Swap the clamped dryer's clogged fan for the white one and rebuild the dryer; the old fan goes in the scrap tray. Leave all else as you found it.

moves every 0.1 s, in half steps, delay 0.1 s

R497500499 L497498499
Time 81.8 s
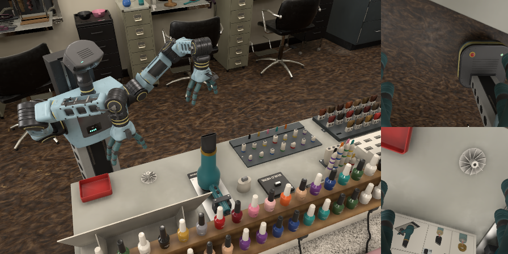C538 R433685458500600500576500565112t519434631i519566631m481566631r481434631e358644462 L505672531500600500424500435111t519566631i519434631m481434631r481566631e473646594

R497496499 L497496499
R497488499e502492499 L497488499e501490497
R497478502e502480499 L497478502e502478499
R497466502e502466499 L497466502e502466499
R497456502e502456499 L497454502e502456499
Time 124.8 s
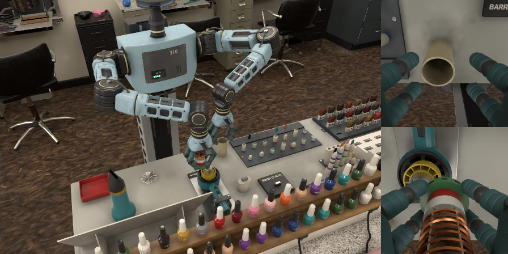C538 R499698453500600500406500466032t519476630i519524631m481525631r481475630e426628465 L525704498500600500406500466047t519531631i519468631m481468631r481532631e574620549

R435538478e451508492 L451474383t500495500i500505500m500505500r500495500e432498411
R437538480 L450482378i500505500m500504500r500495500
R435538480 L450482378t500496501i500504501m500503501r500496501
R436538482 L451486381t500495499i500509499m500508499r500492499
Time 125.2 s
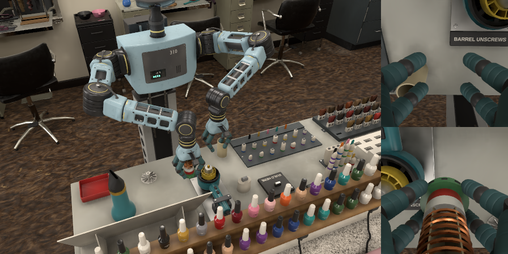C538 R489704449500600500406500466032t519476630i519524631m481525631r481475630e416630463 L517700478500600501406501466035t519526631i519474631m481474631r481526631e564619536

R436538482 L455486392t500498500i500502500m500503500r500498500
R437538480 L463490408t500499500m500501500
R439538481 L473496434
R441540481 L483504459
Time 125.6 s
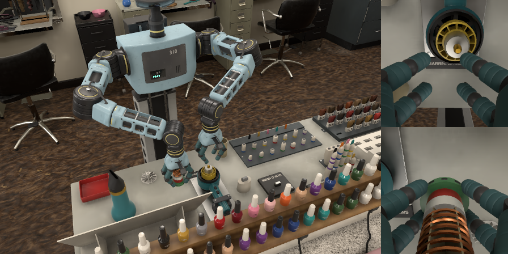C538 R477712445500600500406500466032t519476630i519524631m481525631r481475630e406633463 L509697459500600502406500466029t519523631i519477631m481478631r481523631e548623523

R444546484 L493506480
R452552486 L498504493
R461558490
R473558491
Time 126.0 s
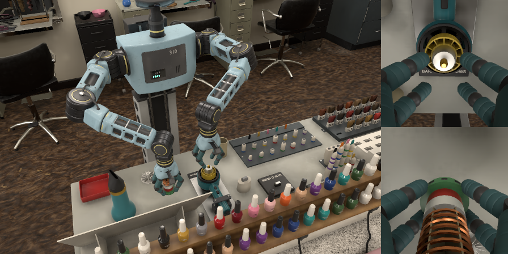C538 R468721442500600500406500466032t519476630i519524631m481525631r481475630e400637464 L508698456500600501406500466030t519523631i519477631m481478631r481523631e545624521

R484550496
R494538500
R498526501
R501518504
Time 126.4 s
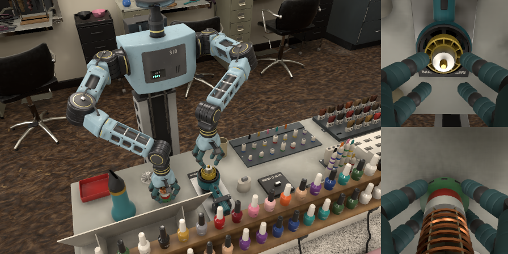C538 R466729441500600500406500466032t519476630i519524631m481525631r481475630e401640464 L508698456500600500406500466030t519523631i519477631m481478631r481523631e545624521

hold
R501504502
hold
hold
hold
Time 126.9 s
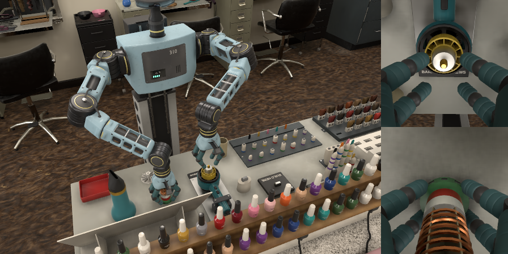C538 R466730441500600500406500466031t519476630i519524630m481525630r481475630e401641464 L508698456500600500406500466030t519523631i519477631m481478631r481523631e545624521

R500498502t499516495i501473489m501472489r501527489 L501510502
Rt499513496i501479492m501478492r501522492 L501520502
R500496502t500504499i500493498m500492498r500508498 L501534502
Rt500499500i500501500m500501500r500499500 L501542502
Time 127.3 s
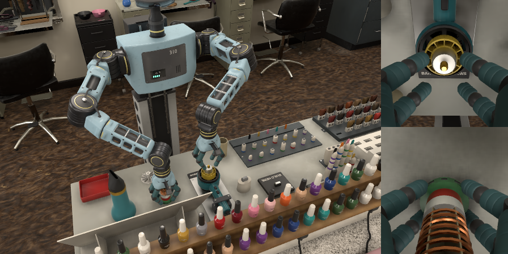C538 R466730441500600500406500466032t519476630i519524630m481525631r481475630e401641464 L508701456500600500406500466030t519523631i519477631m481478631r481523631e545626521

Rt500497500i500503500m500503500r500497500 L501540502
Rt500495500i500505500m500505500r500495500 L501530502t500495500i500504500m500504500r500496500
Rt500490500i500510500m500509500r500491500 L501520502
Rt500490501i500511500m500510500r500490500 Lt500495500i500504500m500504500r500496500
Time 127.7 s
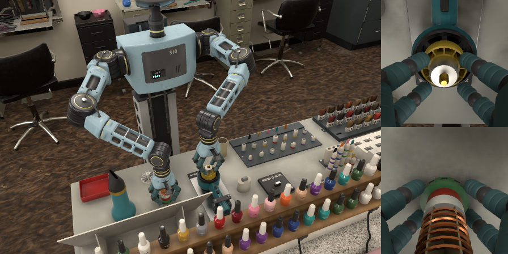C538 R466730441500600500406500466040t519472630i519528631m481529631r481471630e401641464 L508707456500600500406500466026t519521631i519478631m481479631r481522631e544629520

Rt499494501i500506500m500506500r500494500 Lt500495500i500504500m500504500r500496500
Rm500502500r500498500 Lt500495500i500504500m500504500r500496500
Rt500501500 Lt500495500i500504500m500504500r500496500
Rt500501500 Lt500495500i500504500m500504500r500496500
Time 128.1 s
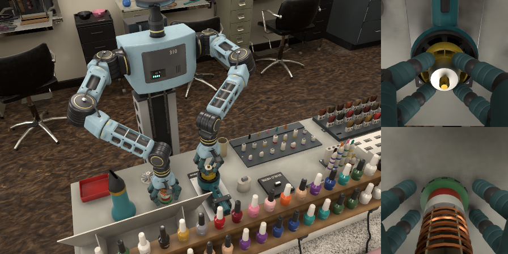C538 R466730441500600500406500466055t518464631i519536631m481535631r481464630e401641464 L509708456500600500406500466014t519514631i519483631m481484631r481516631e544629520

Lt500494499i500504500m500504500r500496500
Lt500500499i500504500m500499500r500496500
Li500504500m500499500r500496500
Lt500501500i500505500r500501500
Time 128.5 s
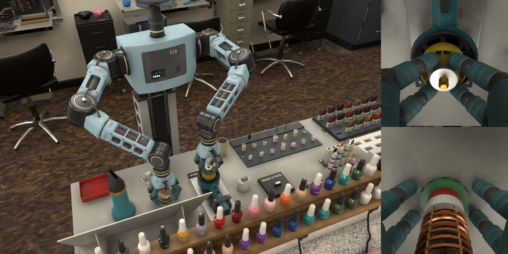C538 R466730441500600500406500466055t519465631i519536631m481535631r481465630e401641464 L509708456500600500406500466009t519513631i519487631m481484631r481513631e544629520

Lt500501500i500505500
R501494502 Li500502499m500502499r500498499
R501478502 Lt500492497i500512494m500513495r500485494
R500456502 L500498502t500485493i500523487m500524489r500474488
R499424504 L500484502t500483492i500525485m500525487r500473485
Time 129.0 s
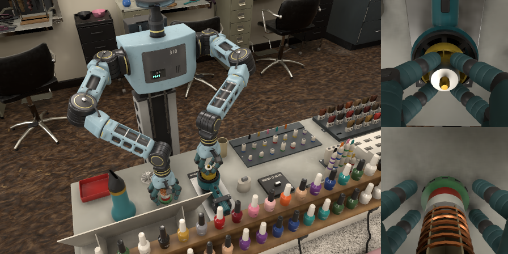C538 R466728441500600500406500466055t519465631i519536631m481535631r481465630e400639464 L509708456500600500406500466004t519510630i519490630m481487630r481512630e544629520

R501396504e484448498 L501466504t500489495i500520490m500519491r500478490
R507378506498500500500 L503440505t499489495i500521489m500519490r500478488
R516376508492500498500 L509422506t499489494i500523487m500522488r500475486
R542402513481500495500 L528420513t498487493i500526484m500524486r500472483
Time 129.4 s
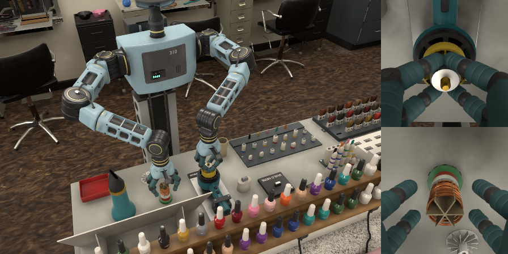C538 R467711441501600499406500466055t519465631i519536631m481535631r481465630e397630464 L509702456500600500406500466000t520506628i519492630m481491629r481511630e546626521

R567434519471500493500 L550432521t498486493i500527483m500525485r500470482
R589470524461500490500 L581460532e556470539
R598492527455500489500 L602486538m500525485
R600504529454498486500 L613504545
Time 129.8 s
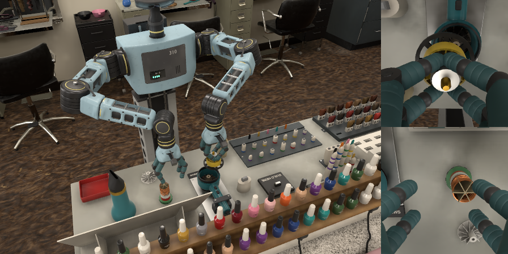C538 R476701443504599485406499466055t519465631i519536631m481535631r481465630e401627464 L516692459500600500406500466000t520505628i519493629m481491629r481510630e551621525

R600508529454498486500 L613510545
R600508529454498485500 L601510542
R600508529454498485500 L586508536
R592508527456498485500 L566506527
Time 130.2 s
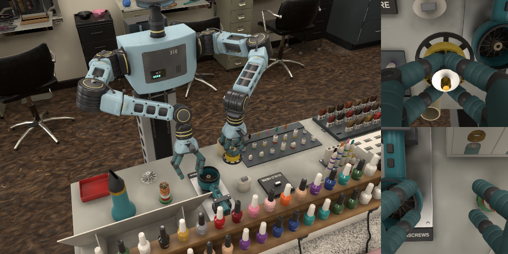C538 R493702446511591460406496466055t519465631i519536631m481535631r481465630e414626463 L534693465500600500406500466000t520505628i519493629m481491629r481510630e563620535

R582508525460498488500 L545504519
R564506518467498490500 L524502510
R544506513477498492500
R523502508487498495500 L501498502
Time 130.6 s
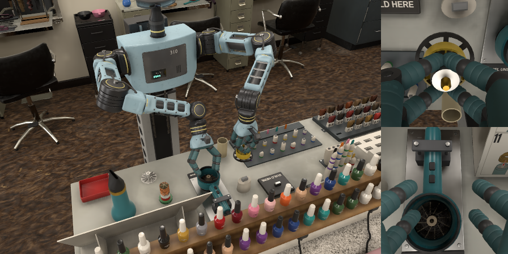C538 R508703450517578440406495466055t519465631i519536631m481535631r481465630e430629466 L544695469500600500406500466000t520505628i519493629m481491629r481510630e568621540

R509500504
hold
hold
hold
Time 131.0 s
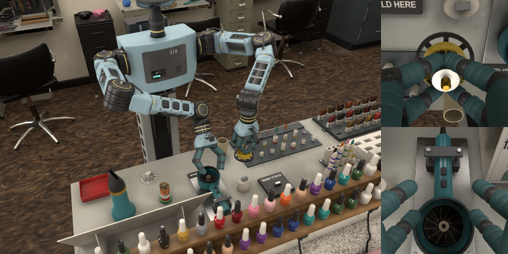C538 R511703451519574436406495466055t519465631i519536631m481535631r481465630e433630467 L544695469500600500406500466000t520505628i519493629m481491629r481510630e568621540

hold
hold
L496496501
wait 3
Ri500499501r500500501 L498498501
Rt500511503i500498503m500498503r500502503
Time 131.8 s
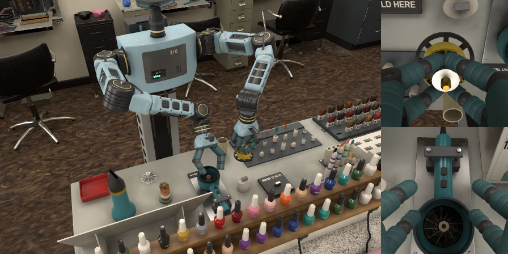C538 R511703451519574436406495466054t519465631i519536631m481535631r481465631e433630467 L544694469500600500406500466000t520505628i519493629m481491629r481510630e568621540

Rt500530504i500488507m500491506r500509506
Rt500549498i500483508m500483509r500517508
Rt500559484i500478506m500476506r500524506
Rt500545482i500484503m500483503r500517504
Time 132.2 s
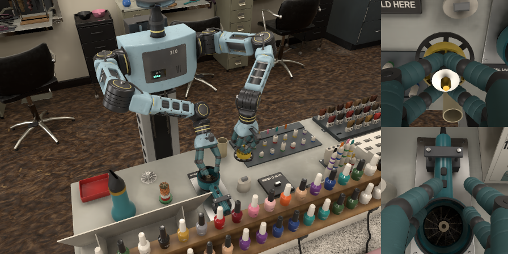C538 R511703451519574436406495466009t519501634i519525638m481526638r481474638e433630467 L544695469500600500406500466000t520505628i519493629m481491629r481510630e568621540

Rm500490501r500510501
Rt500516489m500496500r500504500
Rt500511491i500485500m500496500r500504500
R498502501i500485500
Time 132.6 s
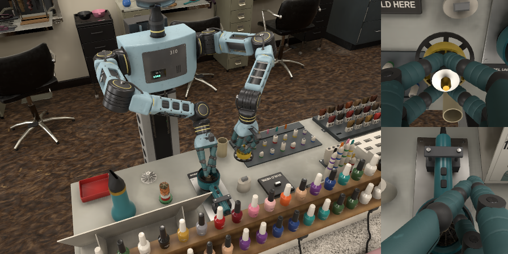C538 R511703451519574436406495466000t519520629i519531641m481513640r481487640e433630467 L544695469500600500406500466000t520505628i519493629m481491629r481510630e568621540

R497516503t500512490i500486500
R495534503t500513488i500489500
R495552505t500514487m500501500r500500499
R494560507t500513488i500491500r500499500
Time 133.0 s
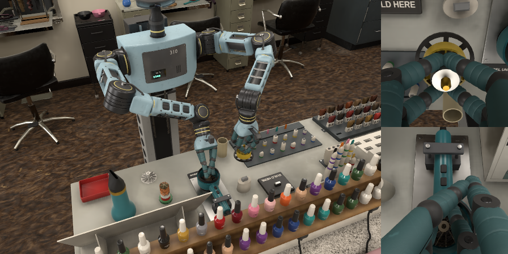C538 R511707451519574436406495466000t519519629i519530641m481510640r481490640e434631468 L544694469500600500406500466000t520505628i519493629m481491629r481510630e568621540

R492550515t500515486i500488499m500501500
R490534522t500514487i500485499m500499500r500498500
R488516530t500514487i500486499m500499500
R486506530t500513487i500490500r500501500e504500501
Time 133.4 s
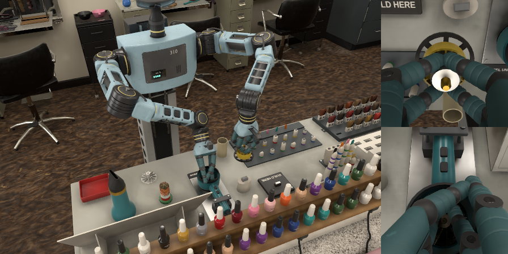C538 R510715453519574436406495466000t519519627i519529641m481512640r481487640e435637468 L544695469500600500406500466000t520505628i519493629m481491629r481510630e568621540

R490504524i500485499m500501500r500501500e506498501 Le497498497
R491506520t500512488i500488500m500499500
Rt500510490i500483500
Ri500481499r500504499
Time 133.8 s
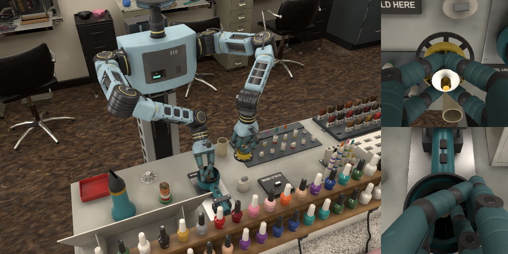C538 R509715455520573435406495466000t519521624i519534641m481514640r481484641e436636468 L544695469500600500406500466000t520505628i519493629m481491629r481510630e568621540

R498506510t500510491i500479499
Rt500509491i500476498r500506499
Ri500474497r500508498
R500504510t500509491i500473496r500510498
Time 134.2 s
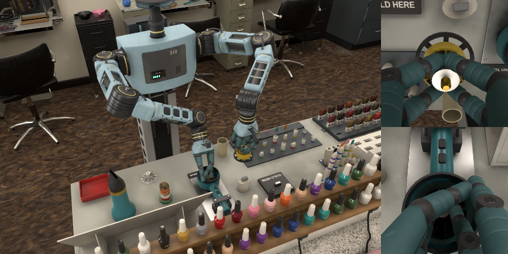C538 R508715455520574435406495466000t519520624i519532641m481513640r481484641e435636468 L544694469500600500406500466000t520505628i519493629m481491629r481510630e568620540

Rt500509492i500471495
Rt500509492i500469493r500511497
Ri500468492m500498499r500512497
Rt500510492i500466490r500512497
R498504508i500484497m500498499
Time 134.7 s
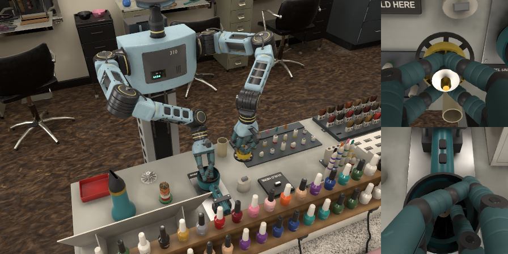C538 R509714455520574435406495466000t519518625i519525640m481514640r481485640e435636468 L544695469500600500406500466000t520505628i519493629m481491629r481510630e568620540

Rt500511491i500493500m500494498
Ri500495501m500496499r500512497
Rt500510491m500497499r500513497
Ri500491500m500495499
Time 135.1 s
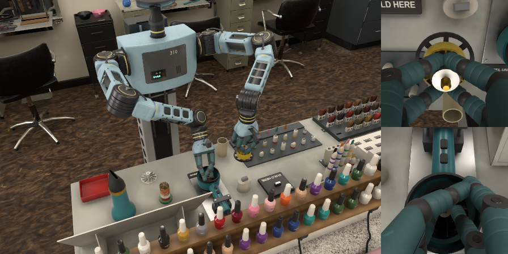C538 R509714455520574436406495465000t519519625i519527640m481515640r481487640e435636468 L544695469500600500406500466000t520505628i519493629m481491629r481510630e568620540

Rm500494499r500513496
R495504505t500510492i500489499m500492498r500513496
Ri500487498r500514496
Ri500485497m500491498
